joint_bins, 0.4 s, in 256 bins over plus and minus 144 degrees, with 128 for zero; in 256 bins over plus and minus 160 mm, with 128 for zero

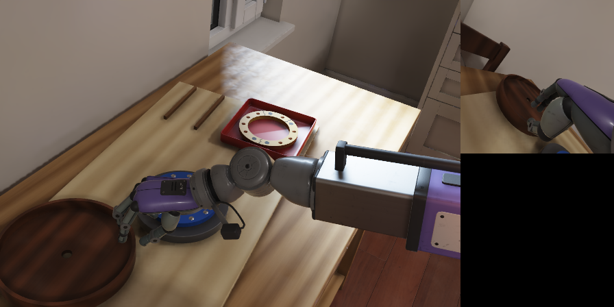R joints 10 79 111 49 -30 -58, 794 -41 848, 39 10 -91, 88 24 40, 21, tips 15 30 122, 24 66 123, 6 66 123, -8 32 78, -18 32 70. Torso joints 601. Base. Camera 572 487 1484, 12 -77 -62, -97 -23 10

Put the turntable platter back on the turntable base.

128 125 135 132 130 124 44 128 131 128 128 125 128 128 124 128 128 128 128 128 128 128 128 128 128 128
